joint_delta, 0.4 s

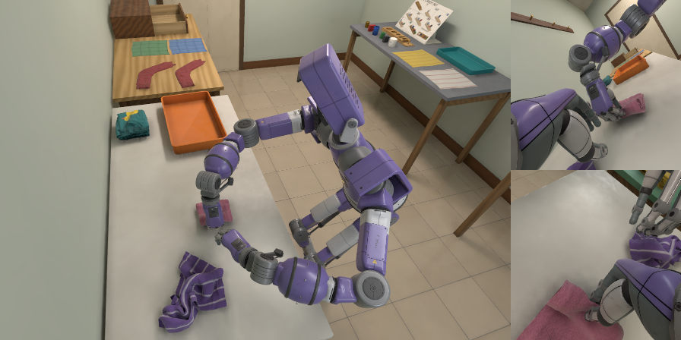R joints 110 12 -83 67 85 -79 -37, 563 -2 36, 1 -42 -91, -1 91 -42, 3, tips 15 30 126, 21 49 125, 7 48 126, -13 47 122. L joints 81 60 -52 99 118 -43 -54, 545 152 107, 19 -42 -89, -37 80 -46, 30, tips 15 -24 125, 21 -69 125, 4 -70 125, -12 -69 122. Torso joints 345. Base. Camera 657 694 1034, -23 -66 -71, -96 28 5

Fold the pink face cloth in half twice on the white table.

R504491491489501495501510t499499498i499515501m497516500r499517500 L501501507488513476481500t500500500i500500500m500500500r500500500 B500500500
